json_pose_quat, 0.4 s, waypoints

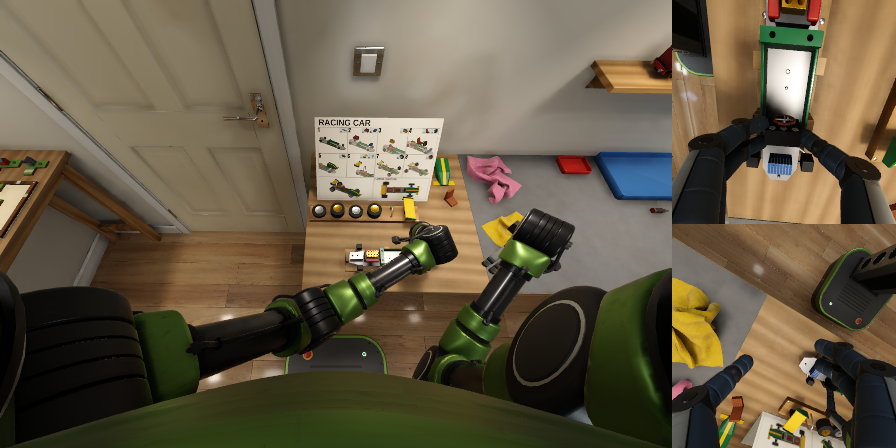R 357 -444 993, -2 3 -100, -57 82 4, 67, tips 0 -43 146, 12 41 147, -12 41 147. L 421 -246 864, -2 -1 -100, 100 -1 -2, 32, tips 0 24 145, 12 -25 147, -12 -25 147. Base. Head 0 62. Camera 97 -3 1684, 47 0 -88, 0 -100 0
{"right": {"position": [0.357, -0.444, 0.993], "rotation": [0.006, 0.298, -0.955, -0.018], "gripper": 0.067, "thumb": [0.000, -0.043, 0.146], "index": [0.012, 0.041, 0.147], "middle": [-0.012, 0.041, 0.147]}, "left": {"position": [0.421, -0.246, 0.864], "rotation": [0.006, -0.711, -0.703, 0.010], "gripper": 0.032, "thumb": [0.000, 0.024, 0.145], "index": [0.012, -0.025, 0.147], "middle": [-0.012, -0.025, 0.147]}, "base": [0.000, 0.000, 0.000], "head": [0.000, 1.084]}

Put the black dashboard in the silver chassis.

{"right": {"position": [0.357, -0.444, 0.994], "thumb": [0.000, -0.042, 0.145], "index": [0.012, 0.042, 0.147], "middle": [-0.012, 0.042, 0.147]}, "left": {"position": [0.420, -0.246, 0.871], "rotation": [0.006, -0.710, -0.704, 0.010], "gripper": 0.040, "thumb": [0.000, 0.029, 0.145], "index": [0.012, -0.029, 0.147], "middle": [-0.012, -0.030, 0.147]}}
